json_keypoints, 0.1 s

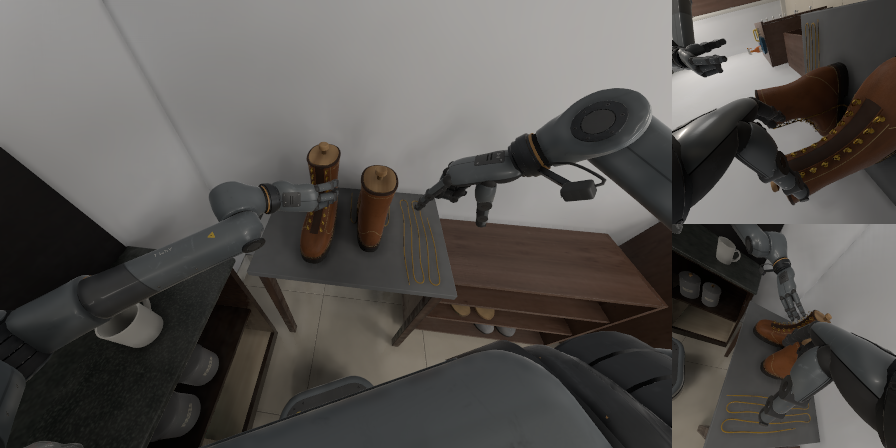R 363 -322 306, 2 0 -100, 68 73 1, 71, tips 17 -13 122, 29 105 123, 6 44 75, -13 40 67. L 578 -80 229, 81 -40 -42, 45 89 0, 96, tips 17 13 122, 29 -106 123, 6 -107 125, -18 -107 121. Base. Camera 125 -21 632, 62 -17 -76, -27 -96 0
{"right": {"points": [361.2, -322.2, 426.5, 332.1, -355.6, 306.1, 394.0, -289.3, 306.9], "thumb": [16.9, -12.9, 121.9], "index": [29.0, 105.0, 123.5], "middle": [5.6, 43.7, 75.1], "ring": [-13.1, 40.2, 67.1]}, "left": {"points": [480.5, -31.9, 279.9, 603.8, -28.6, 229.3, 552.0, -132.4, 229.2], "thumb": [16.9, 12.7, 121.9], "index": [29.1, -106.0, 123.5], "middle": [5.6, -106.9, 124.6], "ring": [-18.0, -107.0, 121.0]}, "base": [0.0, 0.0, 0.000]}

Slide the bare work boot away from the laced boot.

{"right": {"points": [361.1, -322.1, 426.6, 332.1, -355.4, 306.1, 393.9, -289.2, 307.0], "thumb": [16.8, -12.7, 121.9], "index": [29.1, 105.0, 123.5], "middle": [5.6, 43.3, 75.7], "ring": [-13.0, 40.4, 67.2]}, "left": {"points": [489.7, -36.6, 268.8, 613.0, -33.3, 218.2, 561.2, -137.1, 218.1]}}
